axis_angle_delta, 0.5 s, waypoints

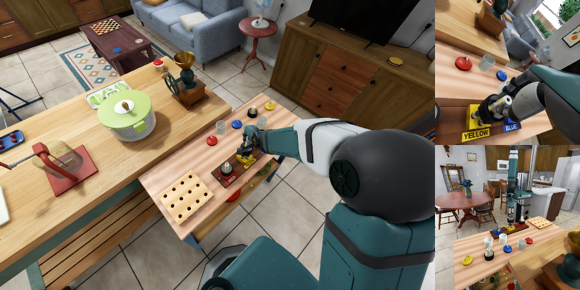R 363 476 145, 3 5 -100, 56 83 6, 9, tips 15 34 124, 24 58 126, 6 58 125. Base. Head 50 57. Camera -15 227 805, 35 42 -84, 77 -64 0

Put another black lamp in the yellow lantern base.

position: 0.0 0.0 -4.6; rotation: -0.34 -0.70 -0.62 0.1; gripper: 0.0; thumb: -0.1 0.9 -0.3; index: -0.1 -0.7 -0.3; middle: 0.1 -0.5 -0.2
base: 0.0 0.0 0.0
